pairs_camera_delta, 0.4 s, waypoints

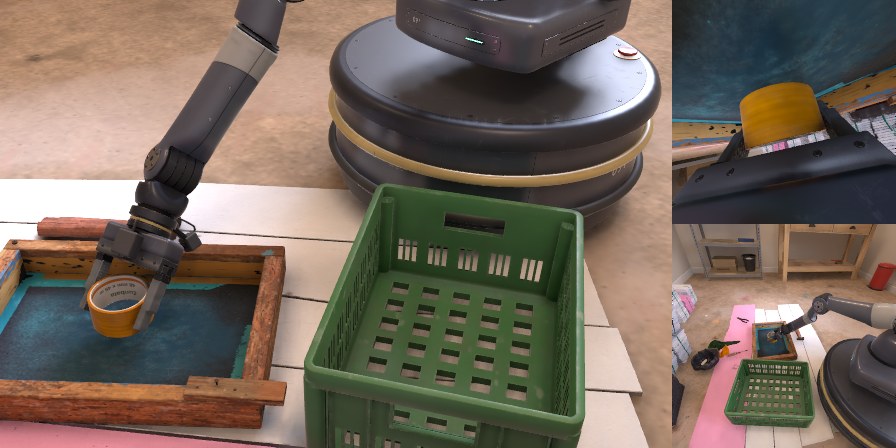R -315 125 1040, -33 93 -18, 90 26 -36, 86. Camera 769, 0 -82 -58

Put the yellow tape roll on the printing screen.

position x=-2 y=+25 z=+13 rotation rx=-0.9 ry=+0.9 rz=+0.7 grip=-5
